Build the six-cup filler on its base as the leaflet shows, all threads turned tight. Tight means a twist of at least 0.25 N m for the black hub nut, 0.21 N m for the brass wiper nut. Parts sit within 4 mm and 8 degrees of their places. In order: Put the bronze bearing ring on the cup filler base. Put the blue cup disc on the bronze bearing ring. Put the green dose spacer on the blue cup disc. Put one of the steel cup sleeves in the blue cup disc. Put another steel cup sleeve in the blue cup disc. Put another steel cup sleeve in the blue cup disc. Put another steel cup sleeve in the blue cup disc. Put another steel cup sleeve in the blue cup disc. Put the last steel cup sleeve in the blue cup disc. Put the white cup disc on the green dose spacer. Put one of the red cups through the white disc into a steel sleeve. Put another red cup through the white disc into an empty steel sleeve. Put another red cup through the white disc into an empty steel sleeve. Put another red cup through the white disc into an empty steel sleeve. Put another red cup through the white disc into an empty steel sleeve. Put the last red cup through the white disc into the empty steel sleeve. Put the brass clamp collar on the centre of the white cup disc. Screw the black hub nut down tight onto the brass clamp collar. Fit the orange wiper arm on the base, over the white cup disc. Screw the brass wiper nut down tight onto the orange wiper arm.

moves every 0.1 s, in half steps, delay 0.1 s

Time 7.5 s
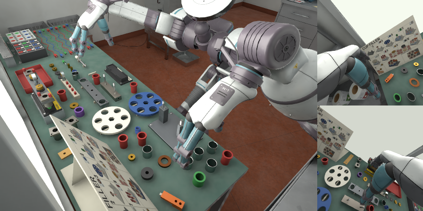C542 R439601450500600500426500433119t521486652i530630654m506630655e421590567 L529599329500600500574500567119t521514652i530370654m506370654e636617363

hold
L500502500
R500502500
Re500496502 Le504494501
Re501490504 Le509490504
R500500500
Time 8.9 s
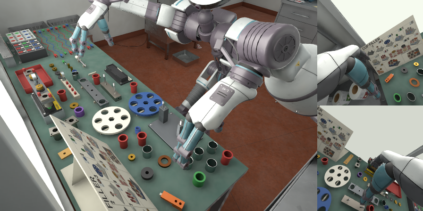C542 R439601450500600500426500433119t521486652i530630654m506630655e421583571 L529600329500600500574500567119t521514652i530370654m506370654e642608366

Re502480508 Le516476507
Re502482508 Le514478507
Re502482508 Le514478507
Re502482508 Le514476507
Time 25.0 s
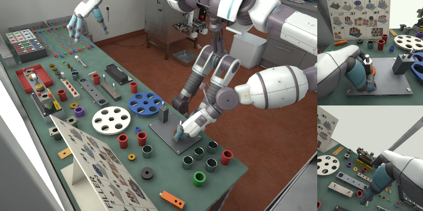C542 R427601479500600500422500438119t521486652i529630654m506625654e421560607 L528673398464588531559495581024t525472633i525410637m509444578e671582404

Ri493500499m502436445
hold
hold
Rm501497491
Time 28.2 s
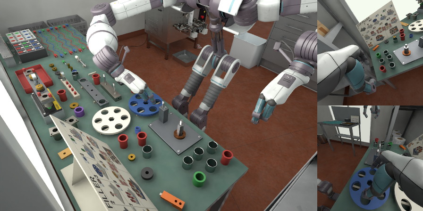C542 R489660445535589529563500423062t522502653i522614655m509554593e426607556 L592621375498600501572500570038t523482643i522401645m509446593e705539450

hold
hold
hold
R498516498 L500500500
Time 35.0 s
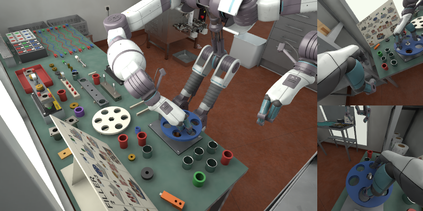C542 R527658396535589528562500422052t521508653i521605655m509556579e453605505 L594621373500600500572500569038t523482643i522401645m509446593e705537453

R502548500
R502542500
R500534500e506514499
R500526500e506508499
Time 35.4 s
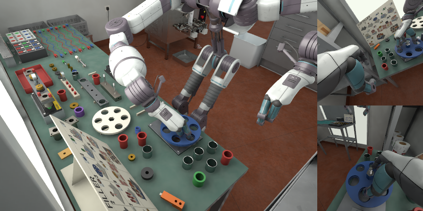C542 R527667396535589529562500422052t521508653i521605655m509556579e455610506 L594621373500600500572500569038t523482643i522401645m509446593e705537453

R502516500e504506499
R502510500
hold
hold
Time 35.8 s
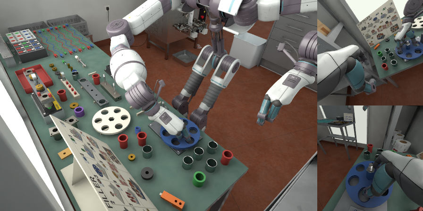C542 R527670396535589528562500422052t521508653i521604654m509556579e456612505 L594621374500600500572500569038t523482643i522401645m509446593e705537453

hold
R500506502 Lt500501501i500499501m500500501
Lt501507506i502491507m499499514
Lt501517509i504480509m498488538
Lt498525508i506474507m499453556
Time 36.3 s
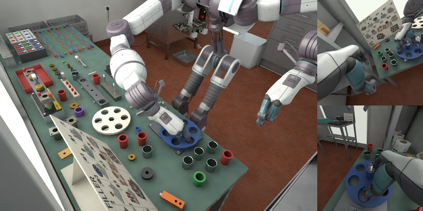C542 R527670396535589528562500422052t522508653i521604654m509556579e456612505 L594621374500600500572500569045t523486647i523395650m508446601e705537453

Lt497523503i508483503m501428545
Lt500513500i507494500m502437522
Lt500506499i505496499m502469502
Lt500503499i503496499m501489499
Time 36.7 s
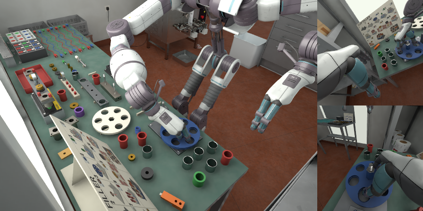C542 R527670396535589528562500422052t522508653i521604654m509556579e456612505 L594621374500600500572500569116t522511652i532374655m508376655e705537453

hold
Lt500501500
Rt501521499i502481499 Lt500496501i500501500m500502500
Rt501510500i501492500 L484504491500506500500t500490502i500504501m500506500
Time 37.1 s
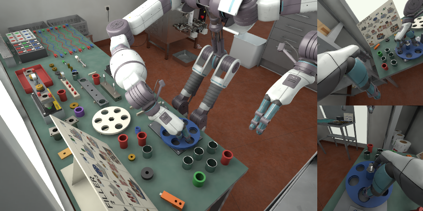C542 R527670396535589528562500422052t522508653i521604654m509556579e456612505 L594621374500600500572500569119t521514652i534370654m509370654e705537453

Rt500499500i500501500 L461512478500512500500t500487501i500507501m500509500
R502504500 L440526466500518500500t500487500i500509500m500510500
Rt500499500 L428540458500522500500t500489500i500510500m500511500e463556412
Rt500499500i500501500 L423546455500526500500t500489500i500510500m500511500
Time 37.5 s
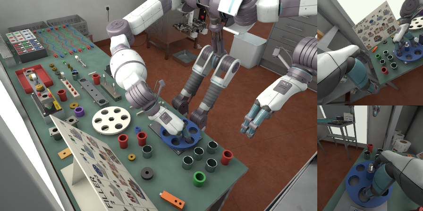C542 R527670396535589528562500422055t521506653i521606654m509556579e456612505 L585625368500600500579500561098t522499653i534380655m509381654e702542443

R500502500t500499500i500502500 L423548455500526500500t500489500i500510500m500511500
R500482502t500495500i500507500m500499502 L423548457500524500500t500489500i500511500m500511500
R500452502t500495500i500508500m500499507 L424550459500524500500t500490500i500511500m500511500
R498422500500502500500t500497500i500505500m500498509e484454499 L424550459498524500500t500497500i500511500m500511500
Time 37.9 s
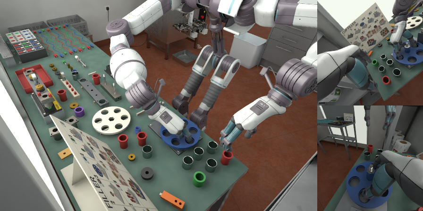C542 R528668396535589528562500422060t522503653i521610655m509555580e456611506 L568636359500600501589499545071t521486653i534393655m509395654e691556424

R498412500500504502500t500501500i500501500m500499509e478444503 L424552459498524500500t500498500i500505500m500505500
R491412508499516504500m500500507e461438520 L426552459498524500500t500498500i500505500m500504500
R481422516497532507500t500502500m500501505e442432545 L428554460498524500500i500504500
R465430528493540508500e432420564 L438548466498522500500t500499500i500502500
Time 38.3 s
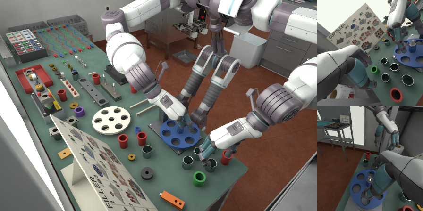C542 R526650397535590524555501416061t521502653i521613654m509554591e450600507 L552647350500600500596500528059t521482653i534401655m509403654e677571409

R455444540493542508500 L450542476500518500500t500501500m501500500
R446452546496544509500 L470532484498512500500t500499500i500501500m500501500
R444462547498542509500 L488526492t500494500i500504500m500503500
R444468547498542509500e459422568 L497516497t500499500i500501500m500500501
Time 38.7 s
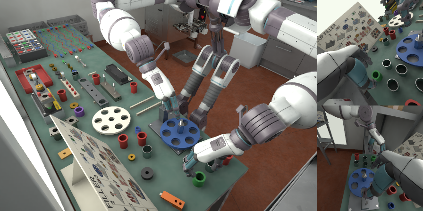C542 R516638405534594509525500403061t521503653i521613654m509555592e436582522 L542655345500600500599500516057t521481653i534403655m509404654e666582401

R443474549500542508500e467426566 L500510500500500500500m500499500
R441476549500542510500
R439480548502542512500 Lt500501500
R439484548502542510500
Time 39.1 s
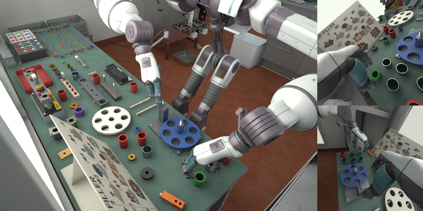C542 R503632415529596498494500400061t521503653i521613654m509555592e428567537 L542657344500600500599500516056t521480653i534404655m509404654e665583400

R438482546502544510500e486464548
R439484548504544511500
R441482547506542511500
R441484547506542511500e496468529
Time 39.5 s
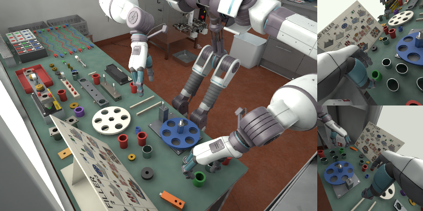C542 R489628425520598491462500408061t521503653i521613654m509555592e425559548 L542657345500600500599500516056t521480653i534404655m509404654e665583400

R438482546508542510500e501462522 L500502500
R438484546508542510500e500468520
R438484546508544510500e501470516
R440486545510544508500e502472512 L500500500
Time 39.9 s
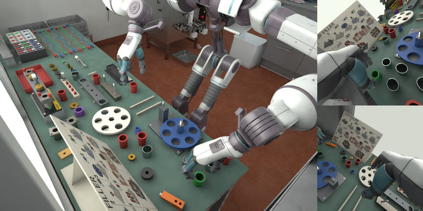C542 R476625436511599490435499424061t521503653i521613654m509555592e424553555 L542657345500600500599500516056t521480653i534404655m509404654e665583400

R438484544512542508500e504466511
R438488546514542507500
R438486544512544508500
R444500543511540506500
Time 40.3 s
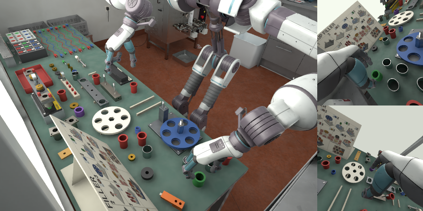C542 R462621446503600494414500449061t521503653i521613654m509555592e424547559 L542657344500600500599500516056t521480653i534404655m509404654e665582400

R450504535511534504500e502490500
R468506523509522502500e505490495
R488502509507510503500
R500500500
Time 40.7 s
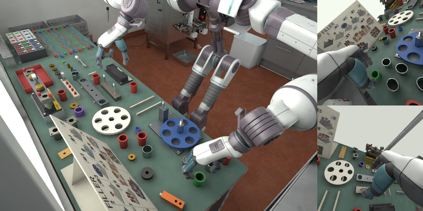C542 R453621452500600499405500468061t521503653i521613654m509555592e424545561 L542657345500600500599500516056t521480653i534404655m509404654e665583400

hold
hold
hold
L496524501
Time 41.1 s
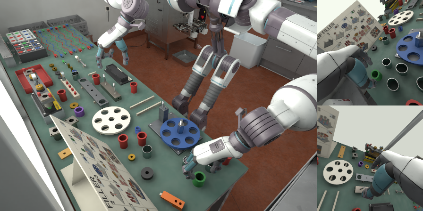C542 R453621452500600500405500468061t521503653i521613654m509555592e425545560 L542657344500600500599500516056t521480653i534404655m509404654e665583400

L494546499
L496548499
L498536498
L500526500
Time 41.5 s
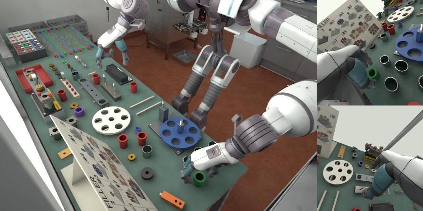C542 R453621452500600500405500468061t521503653i521613654m509555592e425545560 L541665344500600500599500516056t521480653i534404655m509404654e663585400

L500518502
hold
hold
hold
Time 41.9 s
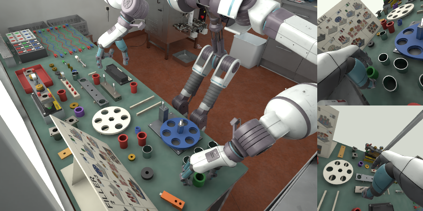C542 R453621452500600500405500468061t521503653i521613654m509555592e425545560 L541669345500600500599500516056t521480653i534404655m509404654e663586399

Lt500496500i500504500m500503500
Lt500495500i500505500m500505500
Lt500495500i500505500
Lt500496500i500505500m500505500
Lt500496500i500505500m500505500
Lt500496500i500505500
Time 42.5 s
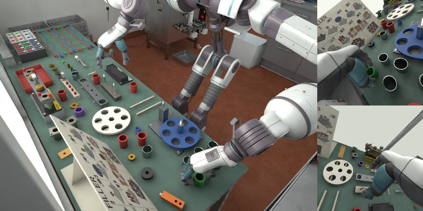C542 R453621452500600500405500468061t521503653i521613654m509555592e425545560 L541669345500600500599500516045t522475653i534410655m509409654e663586399

Lt500496500i500505500m500505500
Lt500496500i500505500m500504500
Lt500501500i500502500m500504500
Lt500501500i500500499m500504500
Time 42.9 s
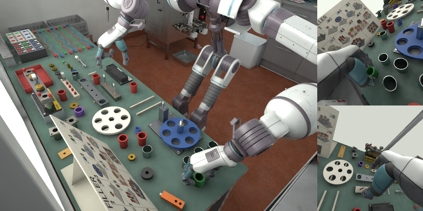C542 R453621452500600500405500468061t521503653i521613654m509555592e425545560 L541669345500600500599500516036t522472653i534415655m509415654e663586399

Li500499500m500505500
Lt500498500i500501500m500499500
Lt500491499i499504500m500501499
Lt501486497i499507498m500504498
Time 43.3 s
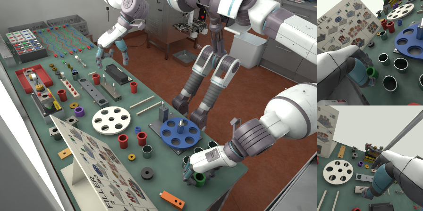C542 R453621452500600500405500468061t521503653i521613654m509555592e425545560 L541668345500600500599500516037t521474654i534415655m509418655e663586399

Lt501486497m500506498
Lt501488497
L500486502500504500500t501488498i499508499m500507498
L499458504500510500500
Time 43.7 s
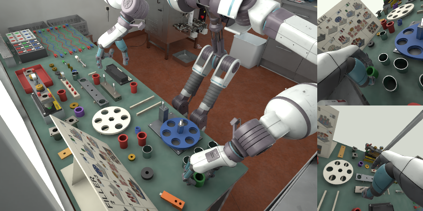C542 R453621452500600500405500468061t521503653i521613654m509555592e425545560 L541669345500600500599500516033t521470653i534416654m509417654e663586399

L497430515500516500500
L492416530500518500500t501486497
L488418548500520500500
L484428567502522500500t502484497
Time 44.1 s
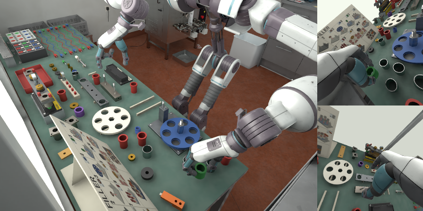C542 R453621452500600500405500468061t521503653i521613654m509555592e425545560 L541656348500600500600500506033t521471653i534417655m509418654e664583400

L480442580502522500500t502482496i499509497m499508497
L478456589502522500500
L475468593502522500500t502482496
L476476597502522500500i499509498
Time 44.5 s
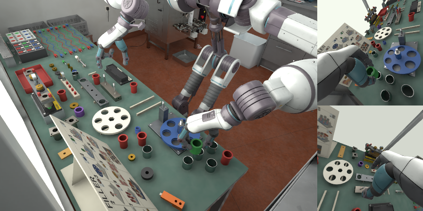C542 R453621452500600500405500468061t521503653i521613654m509555592e425545560 L537643364500600499599500489032t521471653i534417654m509418654e666580401

L476482597502522500500
L476484597502522500500
L478488589502520500500
L481496574502516500500
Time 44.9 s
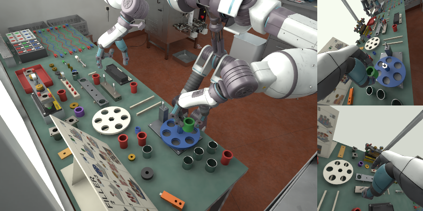C542 R453621452500600500405500468061t521503653i521613654m509555592e425545560 L532638385500600499596500473032t521470653i534417655m509418654e665581401

L486504550502512502500e491500494
L494512528t501485497i499508498m500506498
R500500500 L498512511t502483496m500507498
L501512504502502500500t501487497i499506498m500505498
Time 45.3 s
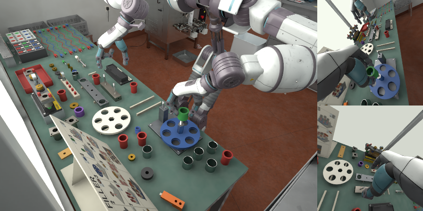C542 R453621452500600500405500468061t521503653i521613654m509555592e425545560 L529638397500600499594500465032t521470653i534417655m509418654e664581400

L500506500
L500502498500500500500
Li499507499
hold
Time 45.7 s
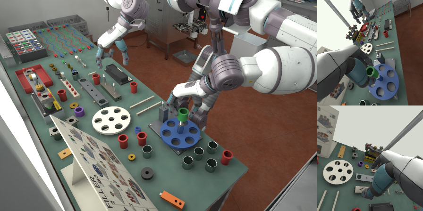C542 R453621452500600500405500468061t521503653i521613654m509555592e425545560 L529640397500600500593500464033t521470653i534416654m509418654e664582399

hold
L500514502
L500530502
L500534502
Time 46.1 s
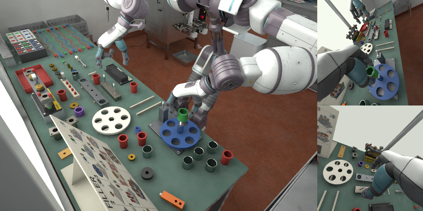C542 R453621452500600500405500468061t521503653i521613654m509555592e425545560 L529641397500600500593500464033t521470653i534416655m509418654e664582399

L500526500
L500520500
L500514500
L498510500
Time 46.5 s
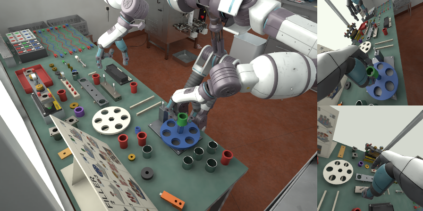C542 R453621452500600500405500468061t521503653i521613654m509555592e425545560 L529647398500600500593500464033t521470653i534416655m509418654e663583399

L498508500
L496506499
L496506499
L500506500
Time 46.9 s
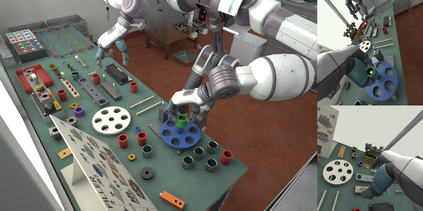C542 R453621452500600500405500468061t521503653i521613654m509555592e425545560 L528649398500600500593500464033t521470653i534416655m509418654e663584399

L504504499
hold
hold
L500524500
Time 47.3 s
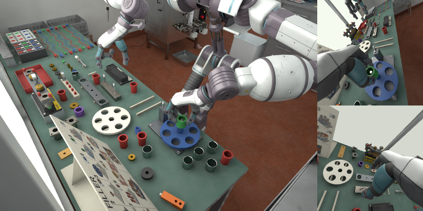C542 R453621452500600500405500468061t521503653i521613654m509555592e425545560 L528650397500600500593500464033t521470653i534416655m509418654e663584399

L500548500
L502548500
L502532498t502487498i498508498
L500522500t502488498
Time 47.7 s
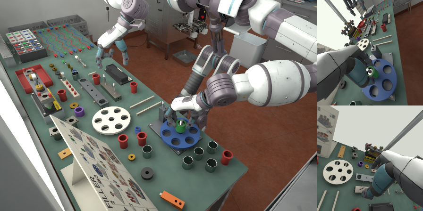C542 R453621452500600500405500468061t521503653i521613654m509555592e425545560 L528657397500600500593500464033t521470653i534416655m509418654e662586399

L500514500t502487498
L500506500t501488498m500506499
hold
hold
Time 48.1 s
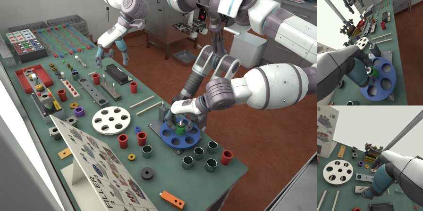C542 R453621452500600500405500468061t521503653i521613654m509555592e425545560 L528660397500600500593500464033t522470653i533416655m509418654e662586399

Lt500494499i500504499m500503499
Lt500499500i500499500m500500499
Lt500501500m500499500
L500500500m500499500
L500498500t500501500i500499500m500499500
L500494500t500501500i500499500m500498500
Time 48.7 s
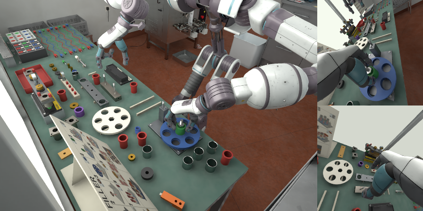C542 R453621452500600500405500468061t521503653i521613654m509555592e425545560 L528660397500600500593500464036t522472654i534415655m509417654e662586399

L500472500t500505500i500495500m500494500
L500446498t500507500i500492500m500490500
L502424489t500505500m500492500
L503420483t500501500i500497500m500496500
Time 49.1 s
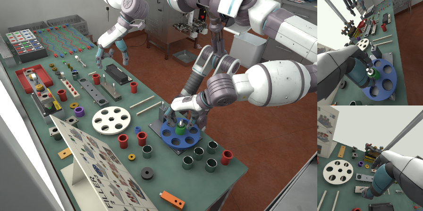C542 R453621452500600500405500468061t521503653i521613654m509555592e425545560 L528654397500600500593500464045t522476654i534410655m509411654e662585399

L501448487
hold
hold
hold
